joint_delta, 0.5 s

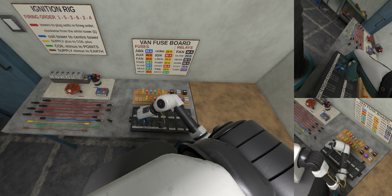R joints -9 23 110 -127 78 124, 317 -136 70, 0 -1 -100, 46 89 -1, 4, tips 15 36 124, 23 55 125, 6 55 125, -10 43 56, -22 41 51. Torso joints 448. Base. Head -25 55. Camera 55 -34 720, 52 -24 -82, -42 -91 0

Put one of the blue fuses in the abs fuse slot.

R497491480495488480496t502517494i498491496m499491495r500500500l501500500
